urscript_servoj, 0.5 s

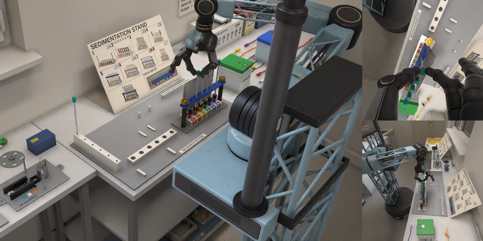R joints 94 79 99 125 -76 90 12, 487 -272 1026, 2 1 -100, 94 35 2, 10, tips 0 -18 175, 30 95 176, 0 15 178, -30 94 176. Torso joints 543. Camera -419 969 1952, 49 -63 -60, -76 -65 6
servoj([1.6335, 1.3819, 1.7304, 2.1904, -1.3232, 1.5652, 0.2149])
rq_move(239)
set_thumb([0.000, -0.018, 0.175])
set_index([0.030, 0.095, 0.176])
set_middle([0.000, 0.015, 0.178])
set_ring([-0.030, 0.094, 0.176])
set_torso([0.543])

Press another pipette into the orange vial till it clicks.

servoj([1.6335, 1.3628, 1.7613, 2.1783, -1.2883, 1.5774, 0.1978])
rq_move(206)
set_thumb([0.000, -0.028, 0.176])
set_index([0.030, 0.114, 0.166])
set_middle([0.000, 0.025, 0.178])
set_ring([-0.030, 0.116, 0.164])
